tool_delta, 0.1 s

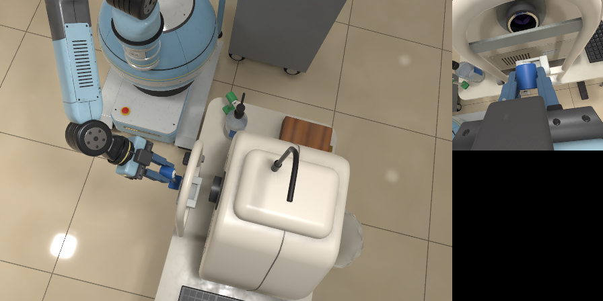R -58 1032 277, 73 66 -17, -25 2 -97, 29. Camera 1355, 9 95 31, 100 -9 0

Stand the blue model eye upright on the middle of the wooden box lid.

R510476476501486508472
